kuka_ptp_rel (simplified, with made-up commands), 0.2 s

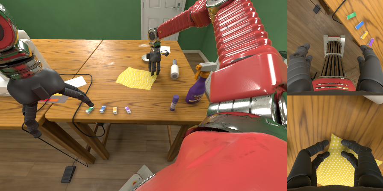R joints -47 126 17 77 -56 61 32, 514 -553 15, 0 0 -100, -85 53 0, 32, tips 18 -24 147, 18 24 146, -18 24 146, -18 -24 146. L joints 100 15 -77 106 -80 102 3, 399 -13 167, 0 0 -100, 0 -100 0, 126, tips 18 74 147, 18 -74 147, -18 -74 147, -18 74 147. Torso joints 416. Camera 94 -56 441, 50 -48 -72, -69 -72 0

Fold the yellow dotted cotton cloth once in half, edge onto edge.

R: PTP_REL {A1 0.67, A2 -0.20, A3 -0.51, A4 1.23, A5 -0.47, A6 -0.43, A7 0.78}
R: GRIP(24.9)
R: SET_thumb({thumb_x 0.0, thumb_y 5.1, thumb_z -0.1})
R: SET_index({index_x 0.0, index_y -4.3, index_z -0.1})
R: SET_middle({middle_x 0.0, middle_y -4.2, middle_z -0.1})
R: SET_ring({ring_x 0.0, ring_y 4.3, ring_z -0.1})
